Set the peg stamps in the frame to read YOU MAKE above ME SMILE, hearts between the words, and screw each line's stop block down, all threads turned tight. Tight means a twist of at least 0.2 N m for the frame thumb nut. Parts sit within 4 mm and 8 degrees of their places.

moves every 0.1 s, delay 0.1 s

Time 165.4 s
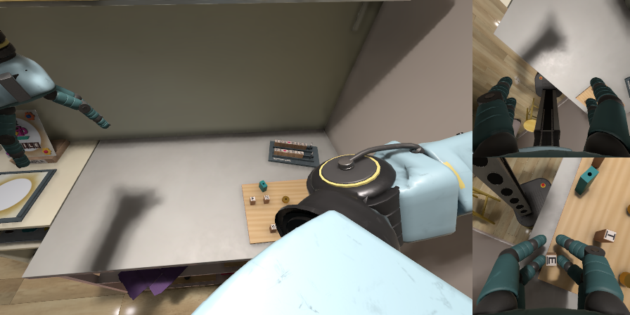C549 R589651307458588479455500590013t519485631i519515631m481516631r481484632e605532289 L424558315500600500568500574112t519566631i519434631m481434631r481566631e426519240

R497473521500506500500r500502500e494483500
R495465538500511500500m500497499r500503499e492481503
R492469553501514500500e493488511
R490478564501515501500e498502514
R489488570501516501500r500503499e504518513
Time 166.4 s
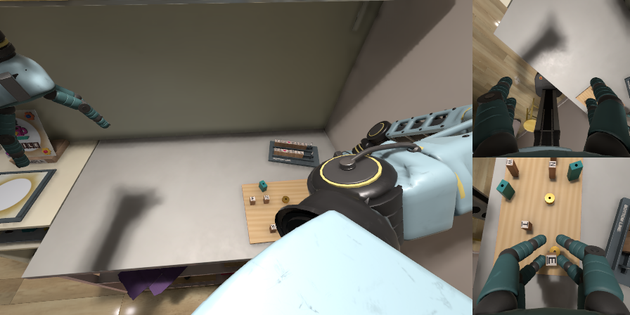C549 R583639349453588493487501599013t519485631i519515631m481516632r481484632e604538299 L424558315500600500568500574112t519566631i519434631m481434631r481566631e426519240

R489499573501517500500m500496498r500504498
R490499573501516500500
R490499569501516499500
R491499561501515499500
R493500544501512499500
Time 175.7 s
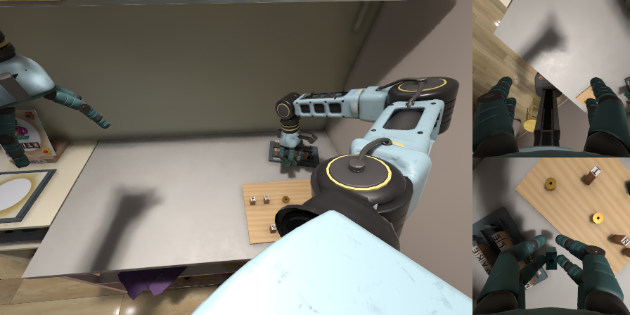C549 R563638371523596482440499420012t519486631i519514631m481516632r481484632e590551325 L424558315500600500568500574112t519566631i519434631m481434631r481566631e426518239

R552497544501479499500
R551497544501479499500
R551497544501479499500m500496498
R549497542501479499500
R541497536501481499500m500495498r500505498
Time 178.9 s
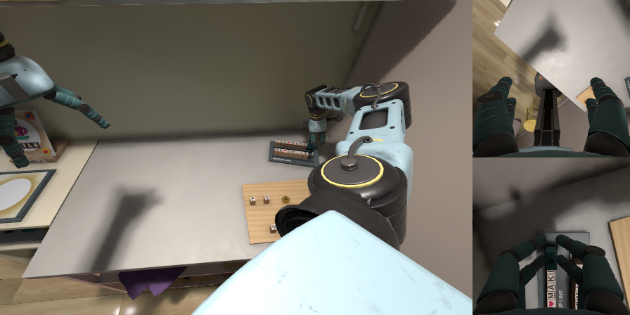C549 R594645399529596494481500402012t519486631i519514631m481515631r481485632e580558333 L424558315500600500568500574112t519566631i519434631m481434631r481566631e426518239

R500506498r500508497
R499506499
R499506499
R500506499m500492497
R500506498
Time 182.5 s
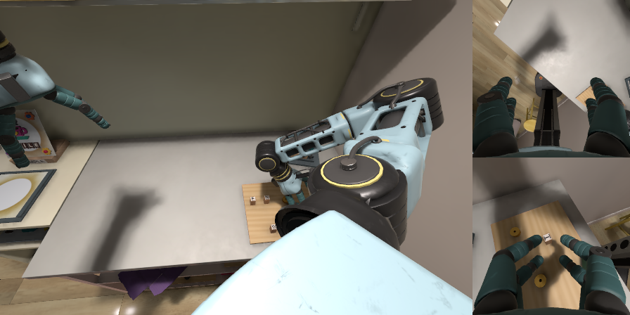C549 R559639321566572479470501405026t519479631i519521631m481521631r481479631e584557331 L425558315500600500568500574112t519566631i519434631m481434631r481566631e426518239

R482513454
R488515471497502495500
R494512485
hold
R500502496
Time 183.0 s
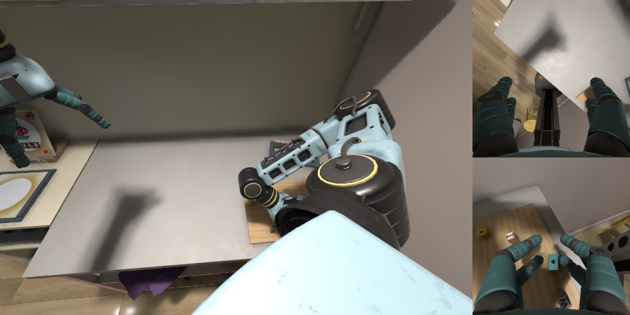C549 R554644306572565476468500405026t519479631i519521631m481521631r481479631e575565336 L425558315500600500568500574112t519566631i519434631m481434631r481566631e427518239

hold
hold
hold
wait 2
R500500500
hold
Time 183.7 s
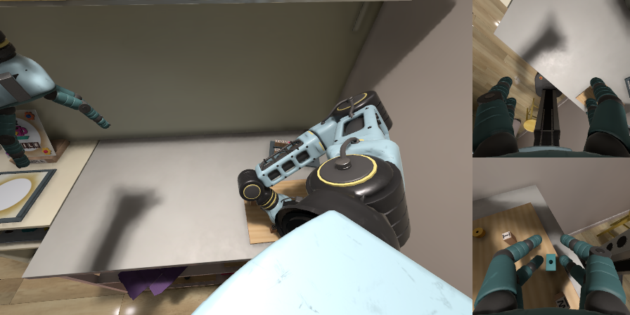C549 R554644306572565475467500406026t519479631i519521631m481521631r481479631e575565336 L425558315500600500568500574112t519566631i519434631m481434631r481566631e427518239

hold
R500500499
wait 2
R500505498
R500510498
R500514499
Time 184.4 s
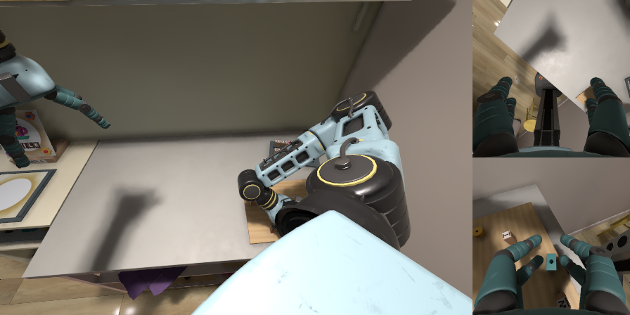C549 R553646306572565475467500405026t519479631i519521631m481521631r481479631e574566336 L425558315500600500568500574112t519566631i519434631m481434631r481566631e427518239

R500515499t500505500i500495500m500496500r500504500
R500512499
R500509499t500505500i500495500m500495500r500504500
Rt500501500i500499500m500499500r500501500
Rt500504498i500494498m500494498r500505498
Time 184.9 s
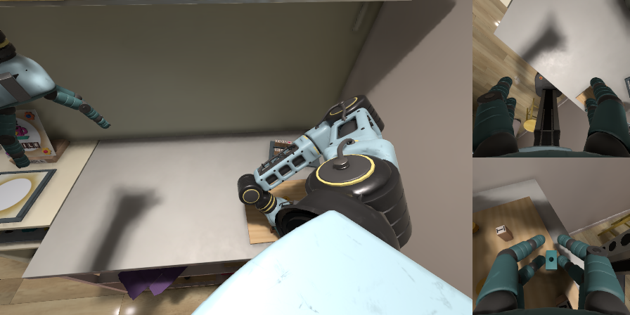C549 R553651306572565475467500406016t519484631i519516631m481516631r481483631e572568336 L425558315500600500568500574112t519566631i519434631m481434631r481566631e427518239

Rt500507497i500489496m500490496r500510496
R500498499t500508497i500487495m500487495r500513495
R501492501i500491497r500512496
R503484505i500496498m500489496
R510473519t500501500i500498499
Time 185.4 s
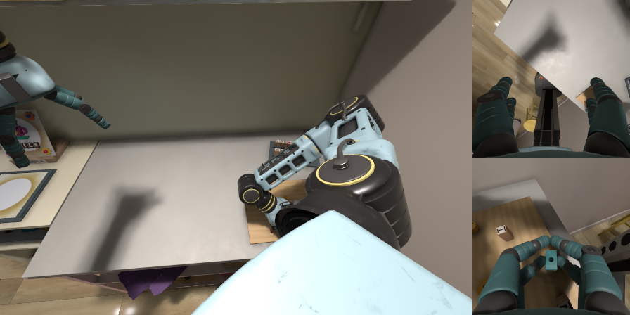C549 R554649307572565475467500406000t519491628i519505627m481514630r481485630e574567336 L425558315500600500568500574112t519566631i519434631m481434631r481566631e427518239

R516465535500498500500t500495502i500507502m500497499r500503499
R524467549500497500500
R528475558500496500500t500495503i500508504m500500501r500501501
R530485563500496499500
R530491566501496499500t500499501m500499501r500502501
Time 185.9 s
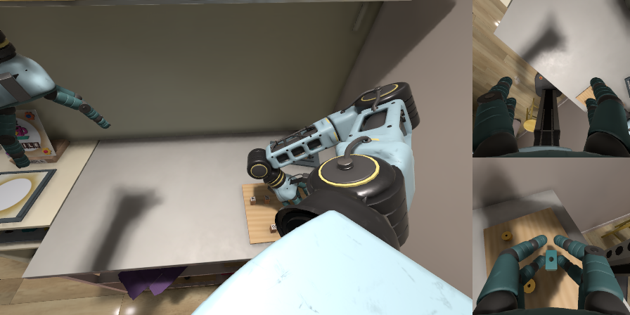C549 R562638326572566477470499405011t519486631i519513630m481516631r481484631e584557331 L425558315500600500568500574112t519566631i519434631m481434631r481566631e426518239

R531495567501496499500
R531496567501496499500m500497500
R532496567501496500500r500503500
R532496566501495500500
R531496567501495500500m500497499r500503499
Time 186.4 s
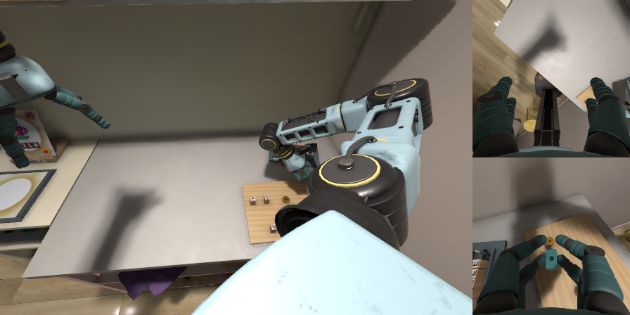C549 R575637353573566480474499403012t519486631i519514631m481516632r481484632e585555330 L425558315500600500568500574112t519566631i519434631m481434631r481566631e426518239

R531497567501495499500m500496499
R531497567501495499500
R530497564501495500500m500496498r500503498
R525497553501496500500m500496498r500504498
R519497539501496500500m500496498
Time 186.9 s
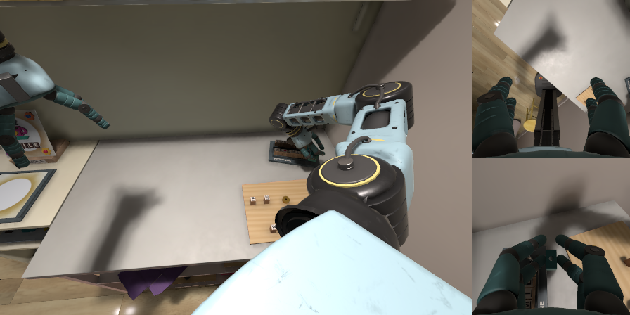C549 R586636379574566484479499402012t519486631i519514631m481515632r481484632e580558333 L424558315500600500568500574112t519566631i519434631m481434631r481566631e426518239

R512497523
R506498511
hold
Rm500495498r500505498
hold
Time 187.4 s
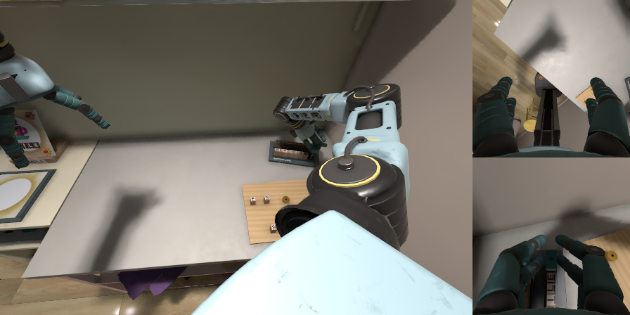C549 R589636386574565486482500402012t519486631i519514631m481515631r481485631e578560334 L424558315500600500568500574112t519566631i519434631m481434631r481566631e426518239

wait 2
R499500499501499500500
R500501499r500505498
R500502499
R500504499500499500500r500506498
R500505499
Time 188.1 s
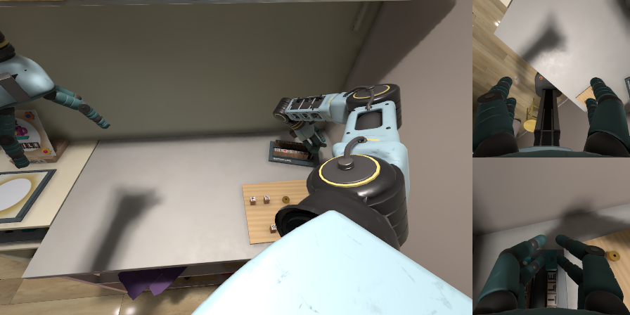C549 R589637386574566487483500402012t519486631i519514631m481515631r481485631e578560335 L424558315500600500568500574112t519566631i519434631m481434631r481566631e426518239

R500506498m500494499
R500506498m500494498
R500506498
R500506499
R500507499m500494498
